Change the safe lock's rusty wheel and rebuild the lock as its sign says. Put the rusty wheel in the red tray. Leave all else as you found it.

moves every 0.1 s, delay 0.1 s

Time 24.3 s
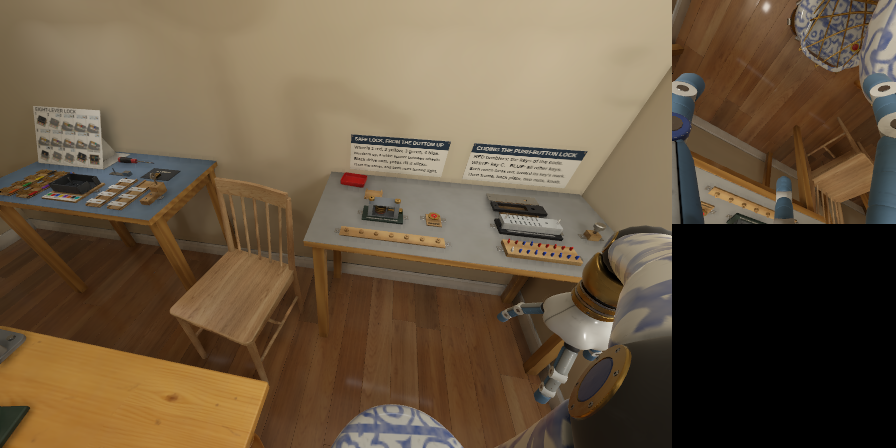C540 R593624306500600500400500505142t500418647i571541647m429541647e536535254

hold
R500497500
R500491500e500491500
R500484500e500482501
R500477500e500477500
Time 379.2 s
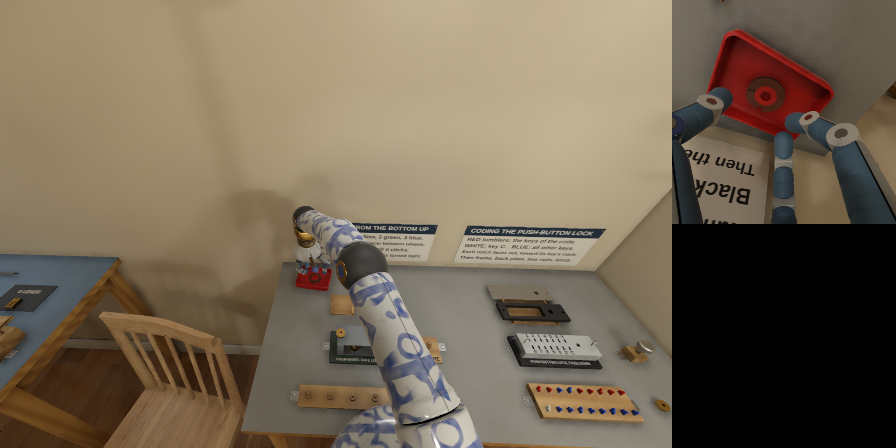C540 R476686412497599511401495516038t500442647i509505647m488506646e511599335

hold
hold
R501494498t500518500i526515500m478513501
R502487496t500513500i531518500m473516501
R504478491t500504500i532518500m471517500
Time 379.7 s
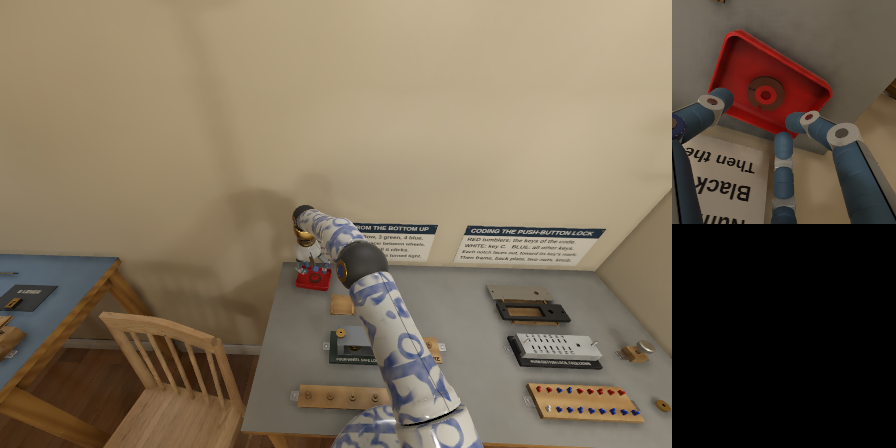C540 R476685411497599510401495516038t500443647i509505647m488507646e512597335

R505471487t500490500i524514499m477513499
R507468482t500486500i517510499m483510499
R509472479499500500500
R511475474498500499500
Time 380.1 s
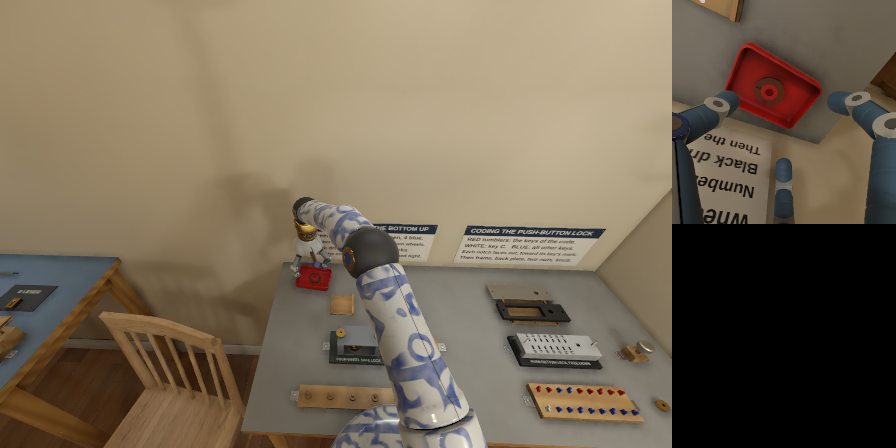C540 R478675407497599511401495516087t500448647i544526647m456525647e515584331

R511479471497500499500
R513482467496500499500
R515484463496500498500
R517485459496500498500
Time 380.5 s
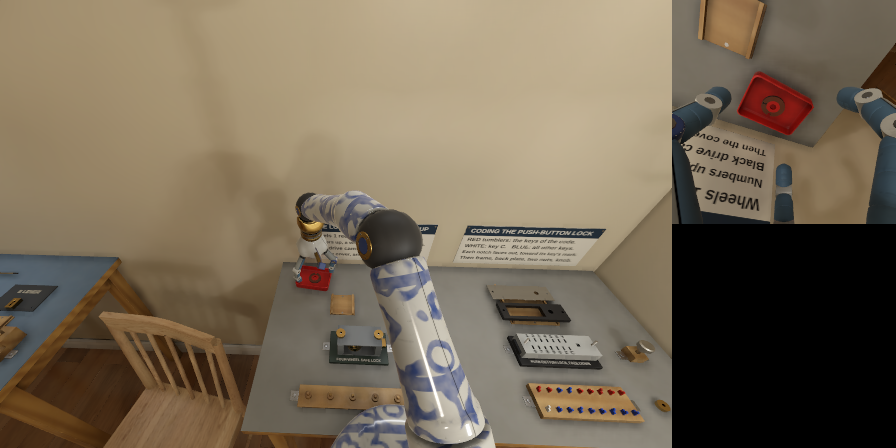C540 R483666396497600509402496517103t500440647i551530647m448530647e520569323

R518485455495500498500
R518486456495499498500
R516487461496499498500
R512490472497500499500
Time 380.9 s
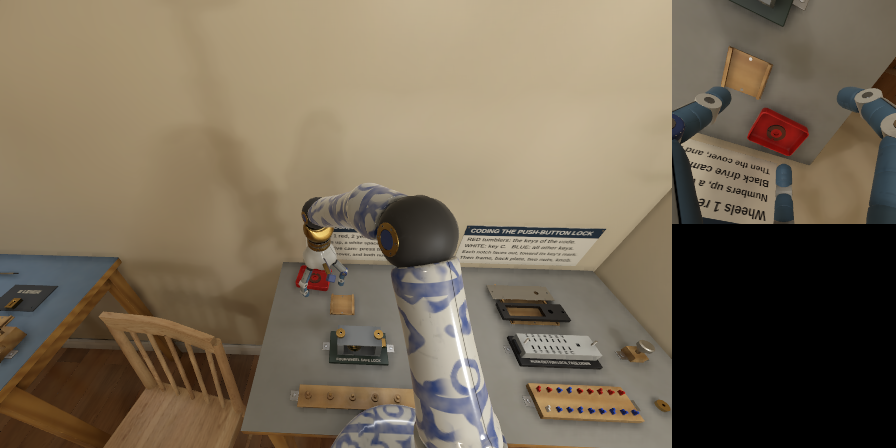C540 R490659378500600504401499517103t500440647i552530647m448530647e525556311

R507494483497500499500
R503498492
hold
hold
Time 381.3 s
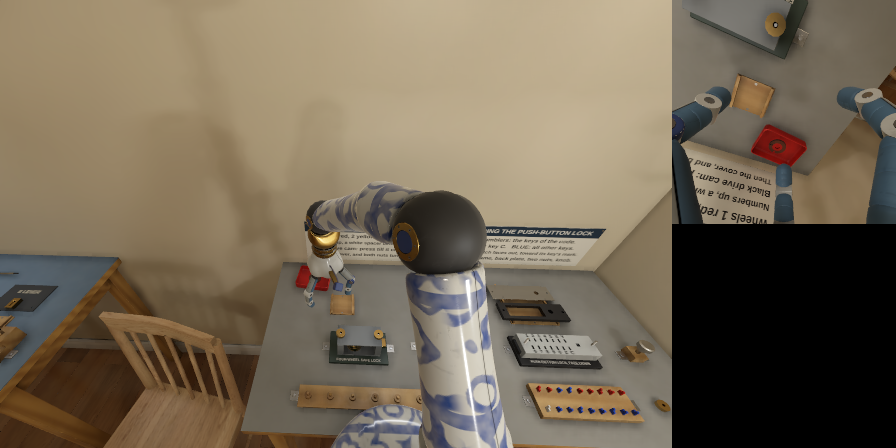C540 R494656367501600500401501516103t500440647i552530647m448530647e527551305

hold
hold
hold
hold
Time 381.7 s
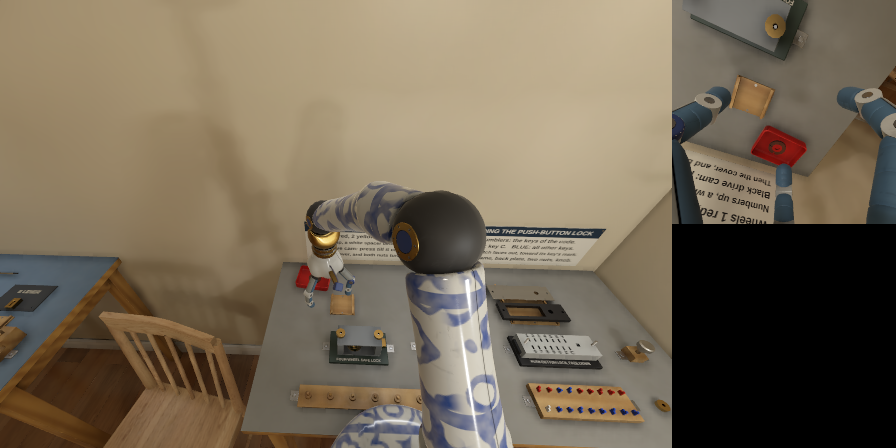C540 R494656367501600500401501516103t500440647i552530647m448530647e527551306

hold
hold
hold
hold
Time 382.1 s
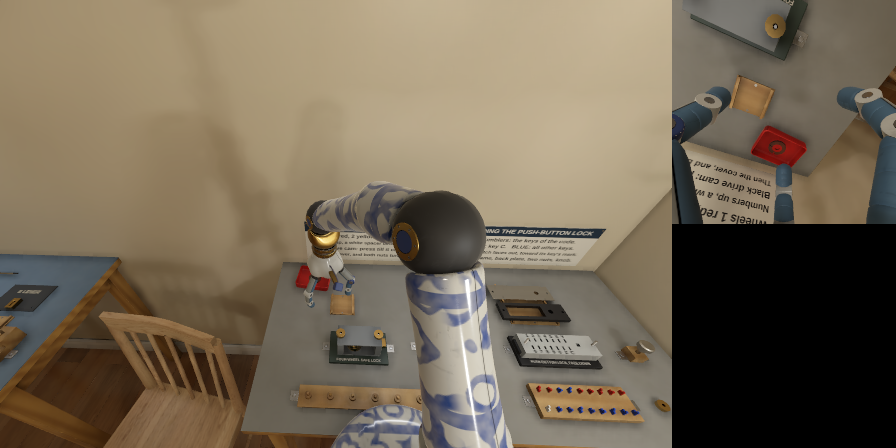C540 R494656367501600500401501516103t500440647i552530647m448530647e527551306

hold
hold
hold
hold
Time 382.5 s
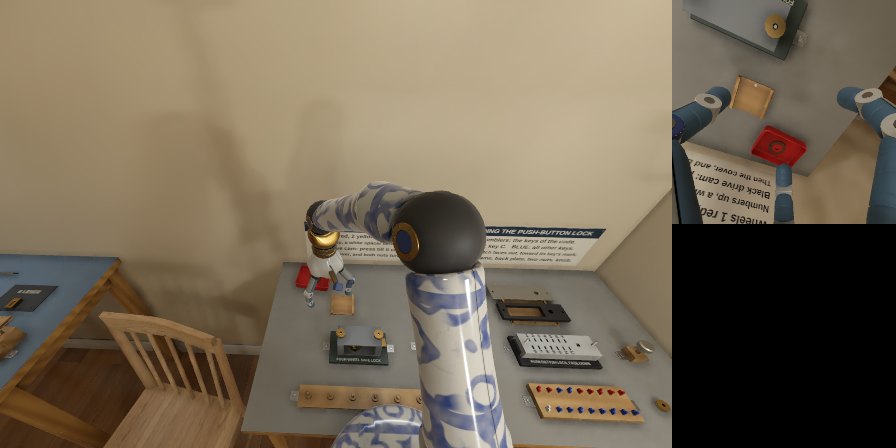C540 R494656367501600500401501516103t500440647i552530647m448530647e527551306

done
